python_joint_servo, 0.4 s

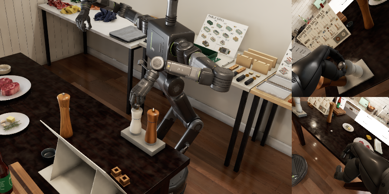R joints 87 86 -64 96 120 -84 -20, 371 -400 302, -16 19 -97, 76 64 0, 15, tips 17 26 107, 18 68 107, 6 44 74, -10 40 66, -21 39 60. L joints 73 92 -66 135 62 -77 64, 357 377 203, 1 0 -100, -95 -31 -1, 18, tips 15 -29 124, 24 -62 125, 6 -62 125, -10 -40 62, -21 -40 57. Torso joints 385. Base. Camera 941 1566 1056, -40 -76 -52, -90 43 7
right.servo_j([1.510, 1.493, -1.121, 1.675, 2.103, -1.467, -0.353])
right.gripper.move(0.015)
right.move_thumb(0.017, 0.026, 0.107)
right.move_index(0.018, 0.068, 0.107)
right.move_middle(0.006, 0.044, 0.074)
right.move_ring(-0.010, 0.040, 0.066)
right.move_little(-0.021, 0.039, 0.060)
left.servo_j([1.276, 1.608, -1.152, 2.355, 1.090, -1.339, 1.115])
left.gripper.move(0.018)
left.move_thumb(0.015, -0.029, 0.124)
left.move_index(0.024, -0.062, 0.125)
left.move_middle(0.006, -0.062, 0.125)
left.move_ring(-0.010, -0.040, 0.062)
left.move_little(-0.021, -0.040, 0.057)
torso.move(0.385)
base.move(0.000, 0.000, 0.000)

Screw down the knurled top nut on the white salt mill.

right.move_little(-0.021, 0.039, 0.059)
left.servo_j([1.248, 1.707, -1.156, 2.235, 1.422, -1.016, 0.409])
left.gripper.move(0.003)
left.move_thumb(0.016, -0.044, 0.120)
left.move_index(0.023, -0.053, 0.123)
left.move_middle(0.006, -0.057, 0.123)
left.move_ring(-0.010, -0.041, 0.058)
left.move_little(-0.021, -0.041, 0.054)
